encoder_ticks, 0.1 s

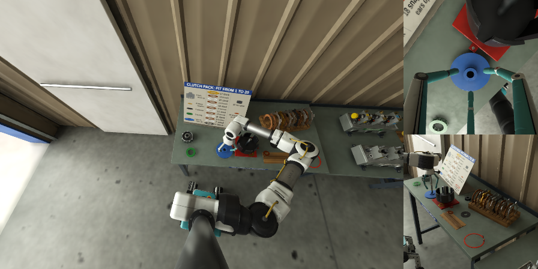R joints 83 39 -102 103 -100 75 51, 449 -97 63, -1 0 -100, -97 -26 1, 71, tips 0 -41 200, 37 21 200, -37 21 200. Torso joints 461. Base. Camera 39 4 1114, 42 9 -91, 20 -98 0
2991,2488,885,3214,916,2906,2627,71,0,-41,200,37,21,200,-37,21,200,461,0,0,2048

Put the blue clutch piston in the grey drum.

2967,2481,873,3198,891,2878,2627,55,0,-39,200,34,19,200,-34,19,200,461,0,0,2048
